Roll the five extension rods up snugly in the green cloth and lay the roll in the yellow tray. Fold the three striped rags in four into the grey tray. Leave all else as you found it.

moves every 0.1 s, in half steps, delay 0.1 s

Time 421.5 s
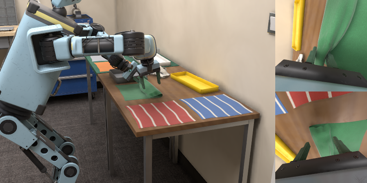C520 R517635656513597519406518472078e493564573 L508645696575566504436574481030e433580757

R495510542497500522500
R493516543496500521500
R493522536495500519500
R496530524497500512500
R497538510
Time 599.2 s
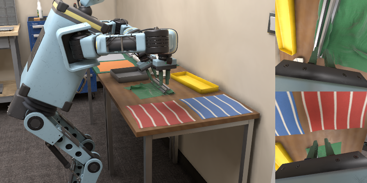C520 R531627632500600500408500461023e516558558 L519638694534593511412536470021e471571758

L438478515493496523500
L437482514490496523500
L436486512490496523500
L437488511493498523503
L441492509494498522500
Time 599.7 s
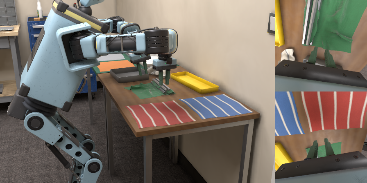C520 R531627632500600500408500461023e516558558 L503633697514599505407514465028e464570766

L445494508495498519500
L457496506494498515500e486496514
L468498505496498511500
L484500502
hold
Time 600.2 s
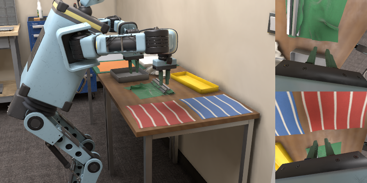C520 R531627632500600500408500461023e516558558 L491631699500600500407500463028e461569769

hold
R491502502 L495504494498496501500
R481506502500502500497 L489510486498494501497
R471512502500504500500 L484518480500490500500
R464516503500506500500 L480524475500486500500
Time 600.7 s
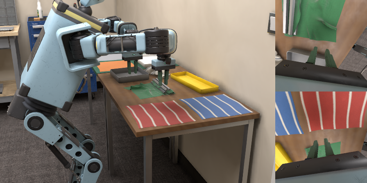C520 R528628633500600500407500462020e516559558 L489633697499600500408499460025e462571768

R457518506500506500500 L476530473500484500500
R452520507500506500500 L474534470500482500496
R451522505500506500500 L477536470500482500500
R452522504500504500500 L478538472500482500500
R457522503500502500500e503504508 L484538480500484500500
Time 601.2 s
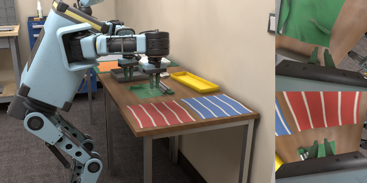C520 R516633634500600500406500467020e516562559 L483641689499600500416499446021e466578763

R461520502 L489536486499488498500
R470516503 L495532494
R478512502 L498524497
R488506501 L500512500
L500504500
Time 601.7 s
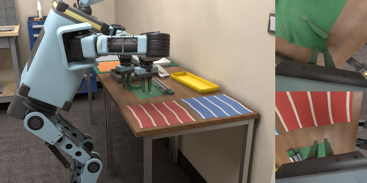C520 R508637635500600500405500468020e517563561 L481649687500600500420500440021e466582762

hold
hold
L500502500500500500497
L500504500500500500509
L500504500
L500506500
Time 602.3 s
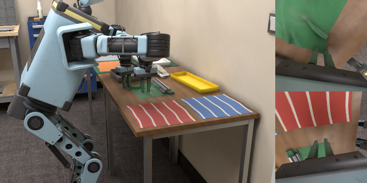C520 R508637635500600500405500468020e517563561 L481650687500600500420500440020e466582762

L500506500501500502495
hold
hold
hold
L500504500500500500496
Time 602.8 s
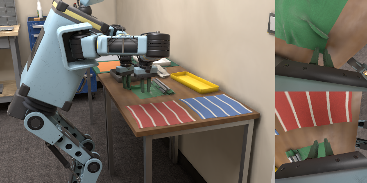C520 R508637635500600500405500468020e517563561 L481650687500600500420500440015e466582761

hold
hold
hold
L498506501498500501497
hold
hold
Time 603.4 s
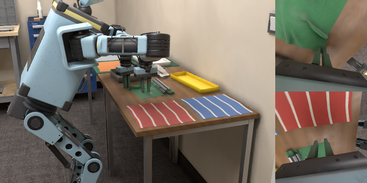C520 R508637635500600500405500468020e517563561 L481650686500600499420499440008e466583762

hold
L498504501500500500497
hold
L500506500500500500507
hold
hold
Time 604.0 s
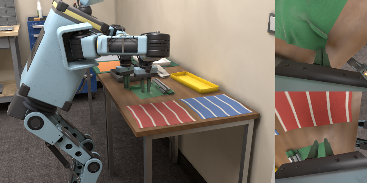C520 R508637635500600500405500468020e517563561 L481650686500600499420500440004e466583762

hold
L501506502500498500495
hold
L498504501
L498504501
hold
L500506500
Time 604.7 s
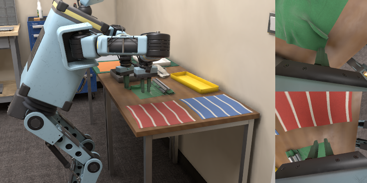C520 R508637635500600500405500468020e517563561 L481650687500600499420500440000e466583762

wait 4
L501502502501502502510
L502498503501502502518
L505496506
L508496507500500500513
L508496507
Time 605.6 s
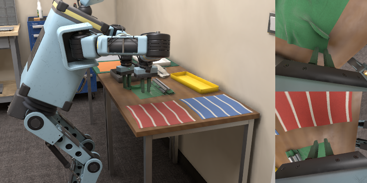C520 R508637635500600500405500468020e517563561 L482649688499600500420499440031e466582762

L508500507
L505504503
L503510500
L500508500
hold
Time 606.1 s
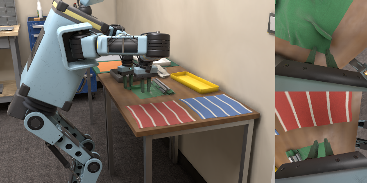C520 R508637635500600500405500468020e517563561 L483650688500600500420500440031e466582762

hold
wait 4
L500506500500500500493
hold
L498506501500500500490
hold
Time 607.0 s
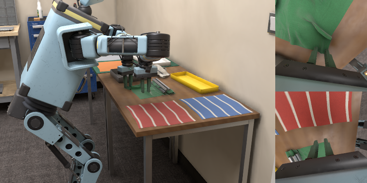C520 R508637635500600500405500468020e517563561 L483650688500600500420500441015e465582762

L498504501501500502505
hold
L500506500
hold
L498506501500500500494
hold
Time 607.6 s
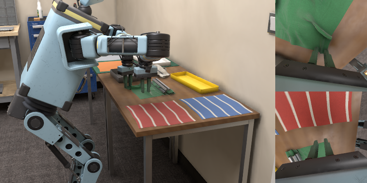C520 R508637635500600500405500468020e517563561 L483650688500600500420500441017e466582762

hold
hold
L500504500500500500495
hold
L500506500
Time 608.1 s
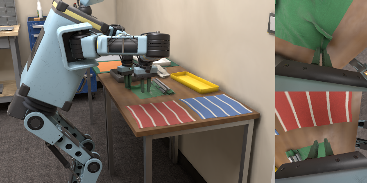C520 R508637635500600500405500468020e517563561 L483650688500600500419500441009e466582762

hold
L500506500500500500497
hold
L498506501500500500504
hold
L498504501501500502495
hold
L500506500
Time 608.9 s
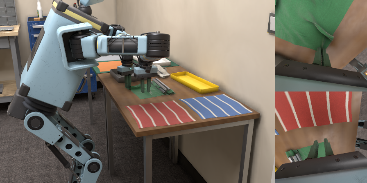C520 R508637635500600500405500468020e517563561 L483650688500600500419500441002e466582762

hold
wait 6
R500500500500500500510 L498502504500502500500
L496498508499504498500
L494494512499508498500
L492490516500510500500
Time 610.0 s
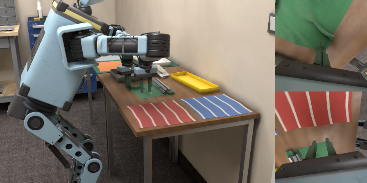C520 R508637635500600500405500468030e517563561 L483649689500600500418500442002e464582764

L492492522500512500500
L489496524500514500500
L487500523500514500500
L489500521500512500500
L491500517500510500500
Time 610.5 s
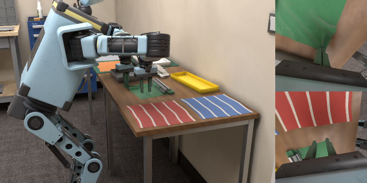C520 R508637635500600500405500468030e517563561 L480648695500600500412500452002e460580769

L494500515500508500500
L496500508
hold
hold
L500500500
R501502502
